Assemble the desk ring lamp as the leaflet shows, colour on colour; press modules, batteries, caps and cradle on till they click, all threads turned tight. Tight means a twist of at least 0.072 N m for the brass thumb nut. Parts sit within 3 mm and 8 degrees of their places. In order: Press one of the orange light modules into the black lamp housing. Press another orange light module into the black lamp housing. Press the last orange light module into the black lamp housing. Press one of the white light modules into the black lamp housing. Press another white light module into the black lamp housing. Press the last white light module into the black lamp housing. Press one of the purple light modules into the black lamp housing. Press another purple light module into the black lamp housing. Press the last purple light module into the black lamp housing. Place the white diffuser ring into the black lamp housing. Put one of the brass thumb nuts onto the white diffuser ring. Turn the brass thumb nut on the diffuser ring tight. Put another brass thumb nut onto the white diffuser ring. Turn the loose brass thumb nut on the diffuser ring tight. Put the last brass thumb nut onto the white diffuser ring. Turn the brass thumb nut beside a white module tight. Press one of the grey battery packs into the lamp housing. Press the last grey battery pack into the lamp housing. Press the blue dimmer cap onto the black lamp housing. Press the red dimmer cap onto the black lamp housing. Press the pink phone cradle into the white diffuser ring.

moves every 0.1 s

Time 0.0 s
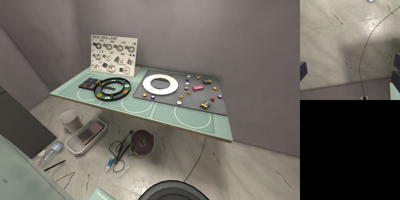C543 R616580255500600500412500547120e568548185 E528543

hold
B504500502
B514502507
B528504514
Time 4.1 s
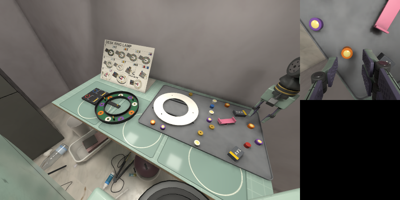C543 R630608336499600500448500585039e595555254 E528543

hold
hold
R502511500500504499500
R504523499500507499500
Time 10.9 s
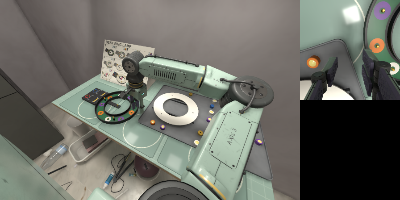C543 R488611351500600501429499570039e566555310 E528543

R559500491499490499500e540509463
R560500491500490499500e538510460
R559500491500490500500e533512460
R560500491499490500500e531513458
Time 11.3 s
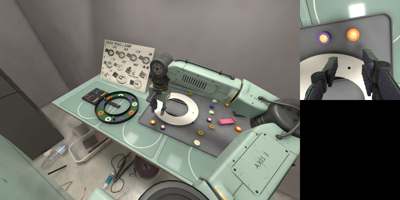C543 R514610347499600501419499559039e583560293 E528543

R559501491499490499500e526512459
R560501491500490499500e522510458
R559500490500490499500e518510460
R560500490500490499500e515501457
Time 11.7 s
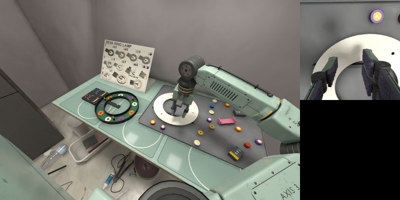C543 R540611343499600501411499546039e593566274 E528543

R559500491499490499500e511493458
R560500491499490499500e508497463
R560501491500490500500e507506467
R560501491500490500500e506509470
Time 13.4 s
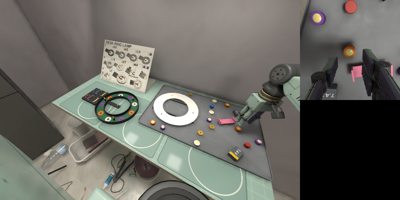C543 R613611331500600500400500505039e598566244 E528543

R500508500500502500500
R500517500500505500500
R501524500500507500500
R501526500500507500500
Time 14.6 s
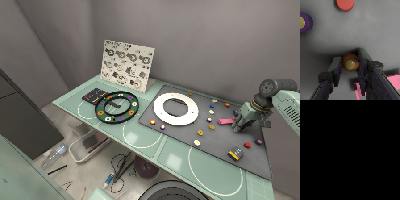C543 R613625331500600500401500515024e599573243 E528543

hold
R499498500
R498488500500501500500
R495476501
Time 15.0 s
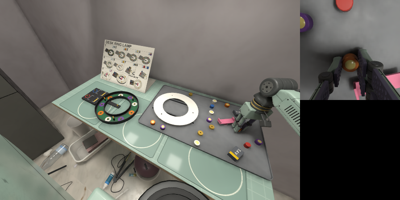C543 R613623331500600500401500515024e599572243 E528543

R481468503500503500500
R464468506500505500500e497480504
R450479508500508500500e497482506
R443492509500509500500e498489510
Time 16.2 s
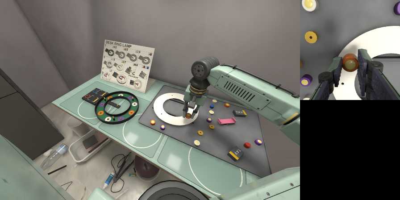C543 R546610342501600500413501549024e593556266 E528543

R437500510500510501500e483488541
R439499510500509501500e480489542
R437500510500509501500e475488544
R438500511500510501500e474499547
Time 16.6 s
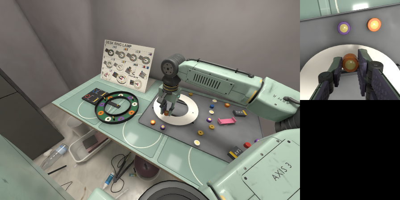C543 R518610346501600499421501561024e584551285 E528543

R440500511501510501500e472508548
R438500510501509501500e466502546
R437500510500509500500e461494542
R438500510500510500500e456492539
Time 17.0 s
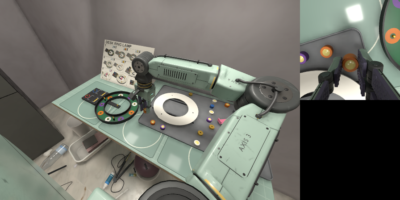C543 R491610351501600499430501572024e569551305 E528543

R439500510501510501500e457507539
R437500510501509501500e454512538
R437500510501509501500
R440500510501509500500
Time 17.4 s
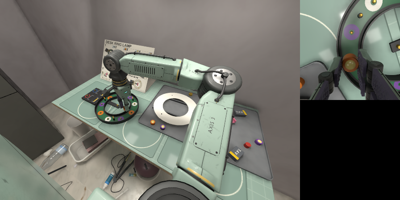C543 R465610355500600499441501581024e548553321 E528543

R439500510501509500500
R438501510501510500500e443498518
R441502510501509501500e445499513
R447504509501508501500e450502509
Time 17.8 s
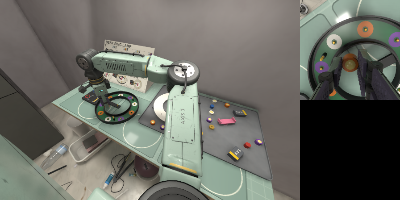C543 R438611359501600500453501588024e523553329 E528543

R464509507501506501500
R479511505
R491509503500501501500
R497504501500501500500
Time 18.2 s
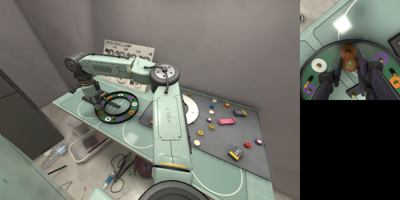C543 R427615361500600500458500591024e512556331 E528543

hold
hold
R502509499500499500500
R503517497500498500500
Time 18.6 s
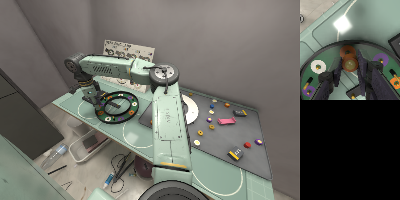C543 R427616361500600500458500591024e512556331 E528543

R503519497
R501515499
R500512500e500504501
R499511500e501502500
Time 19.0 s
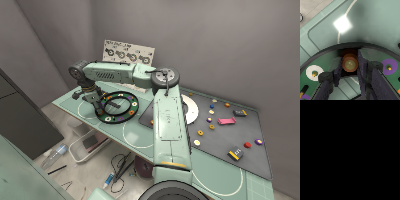C543 R428623360500600500457500590024e513559332 E528543

R500512501
R500513501
R501512501
hold
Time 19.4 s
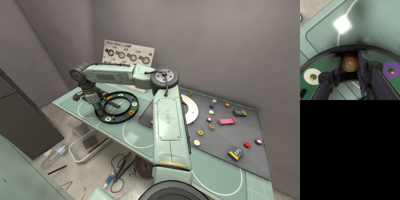C543 R427625360500600500457500590024e513560333 E528543

R501503501
R500499501
R500498501
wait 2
R501499501
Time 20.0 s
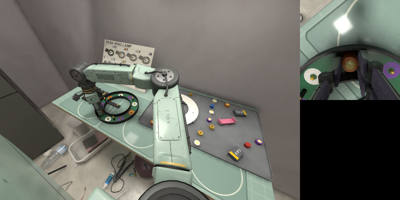C543 R428625360500600500457500590024e513560332 E528543

R501500501500500500510
R500500501500500500507
hold
hold
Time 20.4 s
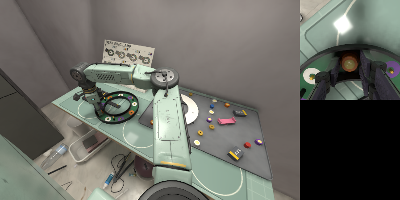C543 R428625360500600500457500590031e513560332 E528543

R500498499
R502488499
R506477499500499500500
R518469496500496500500e517483494
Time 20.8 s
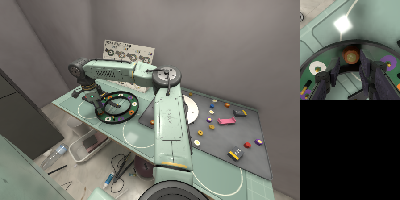C543 R430618359500600500456500590031e515558332 E528543

R533467492500492500507e533479490
R548478489500488500500e547486488
R557491487500487500500e555495486
R561499486499486500500e559501482
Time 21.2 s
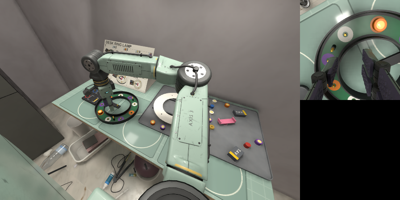C543 R451610355500600501441499581038e533552327 E528543

R560500486499485500500e556504479
R559501486499486499500e553505476
R560501486499486499500e552507472
R562501486499485499500e551507467
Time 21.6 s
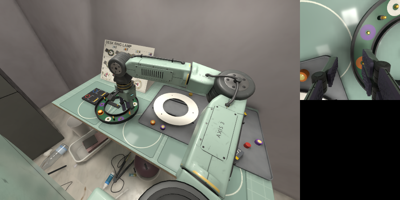C543 R477610349500600501425499566038e558554316 E528543

R560501486499486499500
R556502487499487499500
R552504488499488500500
R537508491499491500500
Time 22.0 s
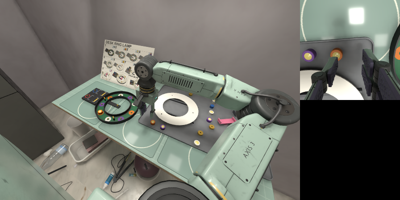C543 R500611343499600500414499551038e576559300 E528543

R522511495499494499500
R510509498
R504504499e502498497
R502501500500500500500
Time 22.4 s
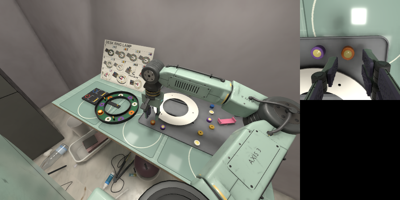C543 R504614342500600500412500548038e581562296 E528543

hold
hold
hold
R500511498500497500500
R501522497500495500500
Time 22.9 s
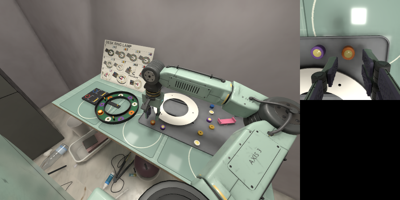C543 R504616342500600500412500547038e581563296 E528543

R501526498500496500500
R501521499500499500476
R500512499
hold
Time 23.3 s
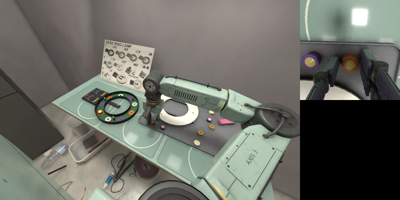C543 R504625341500600500410500544031e582568296 E528543

R500500500
hold
hold
hold
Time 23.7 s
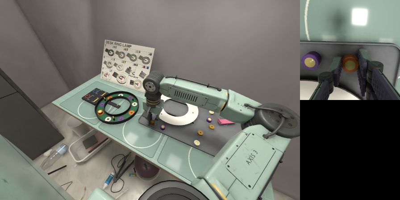C543 R504625341500600500410500544024e582568296 E528543

hold
R500498500500499500500
R499488501
R497476502500496500500e495485502
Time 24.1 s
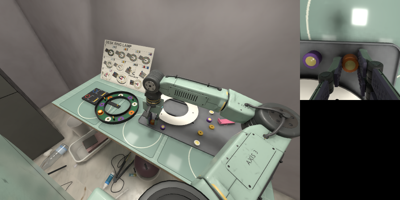C543 R504623341500600500410500543024e582567296 E528543

R487468508500483500500
R477469514500470500500
R469480519500461499500
R465492522500456500500e469503534
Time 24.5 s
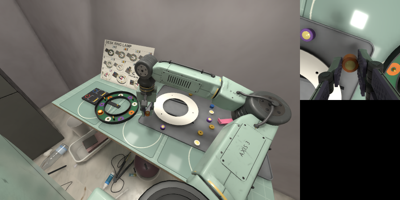C543 R495611347500600500400500505024e574563305 E528543

R464498523500454500500e468505532
R465500522501454500500e468507529
R466503521501456500500e470508525
R469506519501460501500e470507522
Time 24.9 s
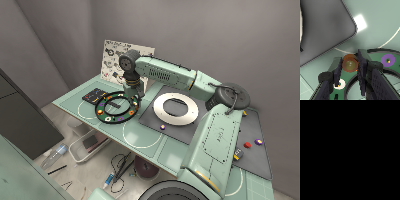C543 R480611356500600499419500441024e560566318 E528543

R478509514501471501500
R487511509501482500500
R493509504501490500500
R497504502
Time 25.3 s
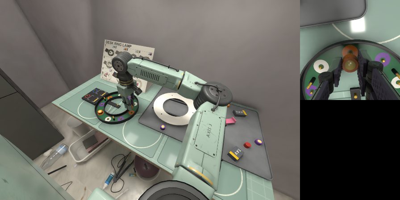C543 R473615361500600500442500419024e553569322 E528543

hold
hold
R501509499500501500500
R501518498500502500500
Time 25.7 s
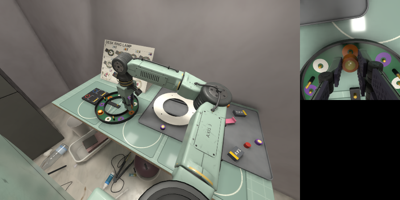C543 R473616361500600500442500419024e553570322 E528543

R501519499
R500516500
R500512500
R500511500
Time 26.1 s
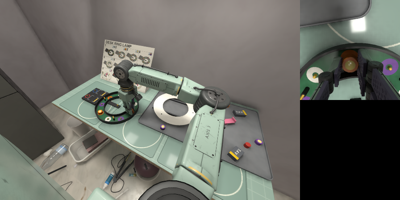C543 R473623361500600500441501419024e554574322 E528543

R500511500
R500513500
R500512500499500500500
hold
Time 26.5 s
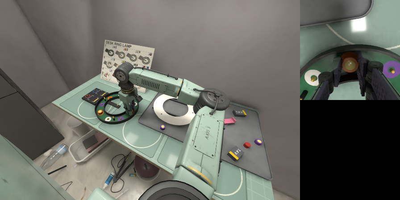C543 R473625361500600501441501419024e554575323 E528543

R500503500e500499500
R500499500e499494500
R500498500e499495500
Re500500500
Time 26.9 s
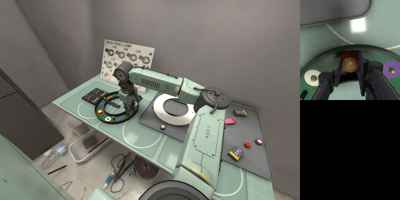C543 R473625361500600500441500419024e554574322 E528543

hold
hold
R500499500
R500500500500500500510
R500500500500500500507
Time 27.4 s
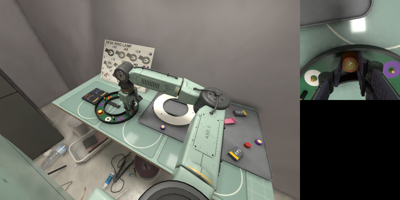C543 R473625361500600500441500419025e554574322 E528543

hold
hold
R500498500
R501488500
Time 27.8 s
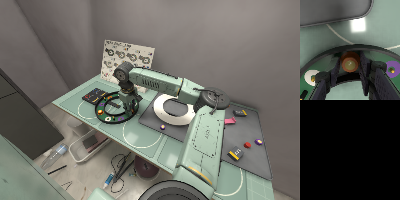C543 R473625361500600500441500419031e554574322 E528543

R506476500500501500500
R520468501500505500500
R536468503500508500507e523480482
R550479505500511500500e532473472
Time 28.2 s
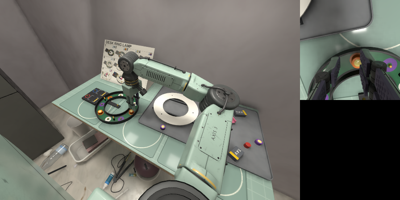C543 R482613361500600500436500423032e560568318 E528543

R558491505500513500500e535481468
R563499505499514500500e535495468
R563500506499514500500e532502469
R562500506500514500500e527501470
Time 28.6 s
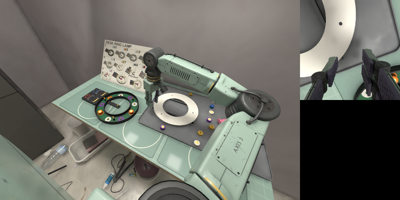C543 R508611364499600500422499438038e574564304 E528543

R563500506500514499500
R563500505500514499500
R562500505500514499500
R561500506500514499500e515500476
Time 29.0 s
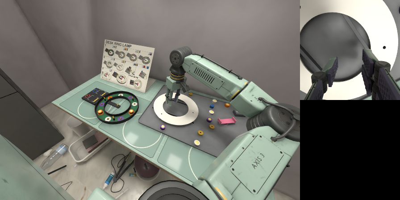C543 R535610366500600500410500456038e584566292 E528543

R561500506500514500500e512498479
R563500506500514500500e510500482
R563501505500514499500e508501485
R562501505500514499500e506501488
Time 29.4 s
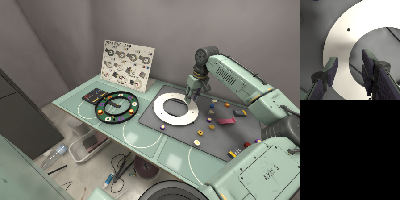C543 R562610368499600500403499476038e589566284 E528543

R562500505500514499500e504500491
R562500506500514499500e501500497
R561500506500514499500e499499501
R561500506501514499500e498500505
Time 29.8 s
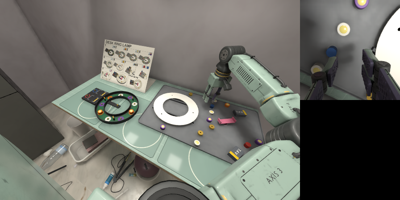C543 R589610371499600499400499497038e590566282 E528543

R561500506501513499500e495498510
R559502506500513499500
R552504506500512498500
R537508504500509498500
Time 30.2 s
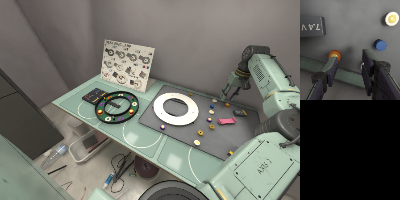C543 R615611373499600500401499517038e586566289 E528543

R521510503501505499500
R510508503
R504504502
hold
